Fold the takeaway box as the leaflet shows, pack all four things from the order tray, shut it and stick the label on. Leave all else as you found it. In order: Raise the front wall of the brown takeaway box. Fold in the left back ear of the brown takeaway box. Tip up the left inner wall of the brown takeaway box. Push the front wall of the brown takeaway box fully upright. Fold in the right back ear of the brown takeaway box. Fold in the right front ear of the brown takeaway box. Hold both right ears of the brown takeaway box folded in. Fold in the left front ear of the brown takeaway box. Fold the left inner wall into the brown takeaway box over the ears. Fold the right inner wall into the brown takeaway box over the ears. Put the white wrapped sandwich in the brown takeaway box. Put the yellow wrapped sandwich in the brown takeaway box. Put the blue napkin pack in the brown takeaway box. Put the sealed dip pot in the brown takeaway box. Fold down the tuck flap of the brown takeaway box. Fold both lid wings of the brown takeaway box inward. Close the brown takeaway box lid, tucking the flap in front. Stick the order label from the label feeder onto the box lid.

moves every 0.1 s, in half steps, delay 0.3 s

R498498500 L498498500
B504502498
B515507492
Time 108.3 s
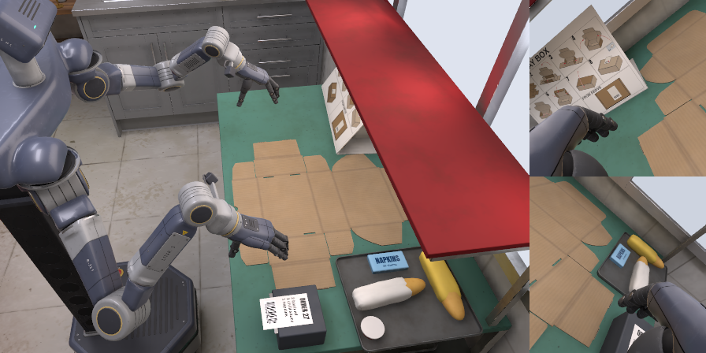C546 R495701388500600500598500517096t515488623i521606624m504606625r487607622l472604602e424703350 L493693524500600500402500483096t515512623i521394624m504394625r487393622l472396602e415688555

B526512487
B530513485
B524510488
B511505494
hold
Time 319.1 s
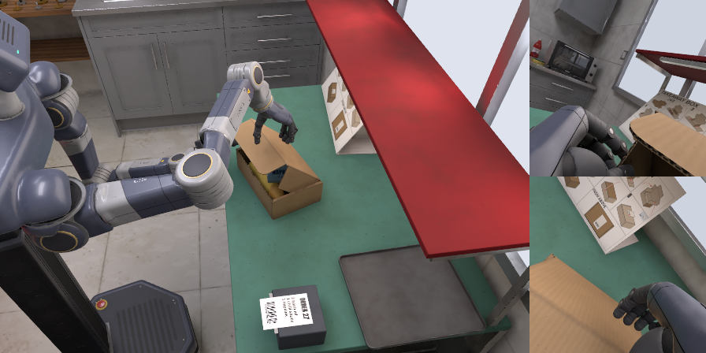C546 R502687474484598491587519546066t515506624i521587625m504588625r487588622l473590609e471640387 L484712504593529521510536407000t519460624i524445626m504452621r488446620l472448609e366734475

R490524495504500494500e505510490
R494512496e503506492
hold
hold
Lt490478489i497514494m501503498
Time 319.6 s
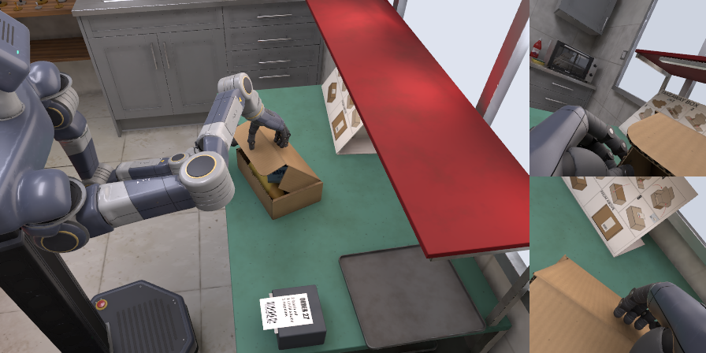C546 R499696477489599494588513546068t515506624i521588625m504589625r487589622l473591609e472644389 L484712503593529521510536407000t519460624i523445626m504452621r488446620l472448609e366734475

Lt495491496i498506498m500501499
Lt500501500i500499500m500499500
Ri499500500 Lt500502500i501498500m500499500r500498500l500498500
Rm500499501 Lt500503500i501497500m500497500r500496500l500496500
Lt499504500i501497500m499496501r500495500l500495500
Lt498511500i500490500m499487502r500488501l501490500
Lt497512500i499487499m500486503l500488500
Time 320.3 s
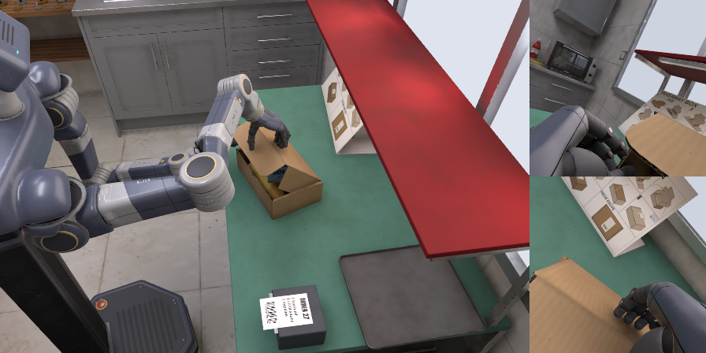C546 R499696477489599494588513546068t515505624i521588625m504589625r487589622l473591609e472644389 L484712503593529521509536407001t520462624i523442626m504450621r488444620l472446609e366734475

Rm500499500 Lt497509500i498492499m500491502r500494501l500491500
Ri501500500 Lm501492502r499496501l500492500
Lt498501500i499501500l500494500
Ll500496500
hold
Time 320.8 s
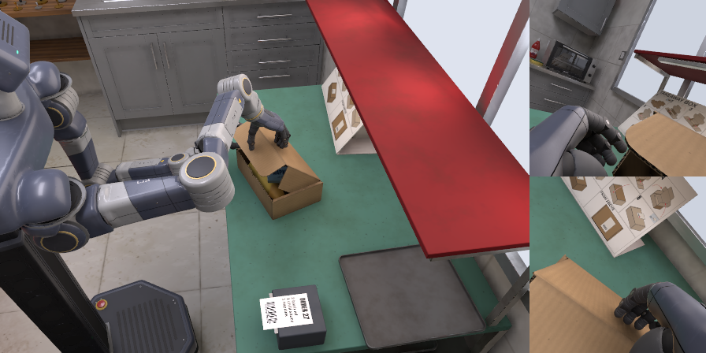C546 R499696477489599494588513546068t515505624i520588625m504589626r487589622l473591609e472644389 L484712503593529521509537407026t516474624i522430625m504436624r488433621l473433609e366734475

Lm500499500
hold
Rm500499499 L496498498
L494496498
L484494495
L470490494
R496500500 L451484490
Rm500499501 L437478491
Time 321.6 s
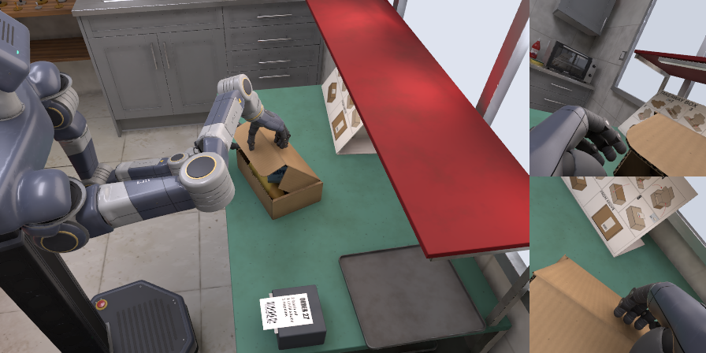C546 R499696477489599494588513546069t515505624i521589625m504589625r487589622l473591609e472644389 L484712503593529521509537407029t515475624i521431625m504431625r487431622l473429609e365734475

L429476510
Ri499499501 L429476535t500503500i500497500m500497500r500497500l500497500
Rm500498500 L438478553500504504500t500512500i500489500m500488500r500489500l500490500
Ri500499500 L451480562501508508500t500520500i500481500m500481500r500481500l500481499
L476486550501516516500t500521500i500479500m500483501r500482501l500480498
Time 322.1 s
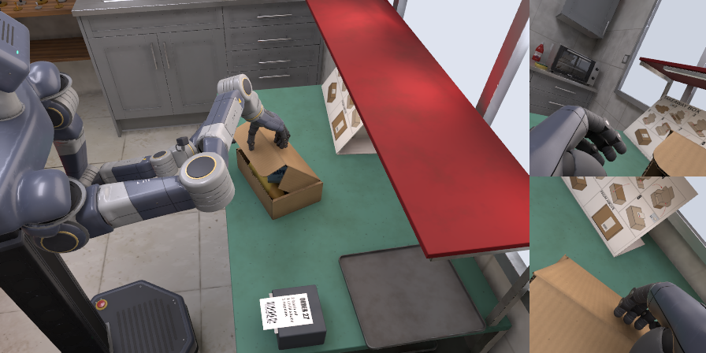C546 R499696477489599494588513546069t515505624i521589625m504589625r487589622l473591609e472644389 L470707503593529521509537407029t515475624i521431625m504431625r487431622l473429609e353734473

L504492530502524526500m500486500r500486500
L523494516501530532500
R498500498 L531498509501534536500
Rt500501500 L536502505503536538500m500499500
L538502503503540538500
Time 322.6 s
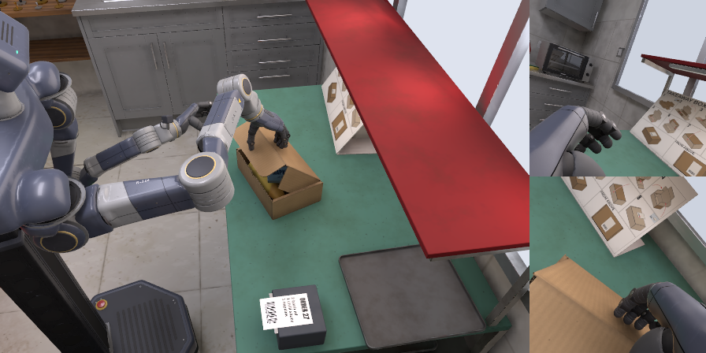C546 R499696477489599494588513546068t515505624i521588625m504588625r487589622l473591609e472644389 L461704515591541510493537407073t515497624i521408625m504410626r487410622l473406607e347733470

L540500501503542540500
L540500503503540540500
L540502503503540540500
L542502503503540542500
R498500498500500498500t500505500i500498500r500494500l500494501 L542504503503538540500
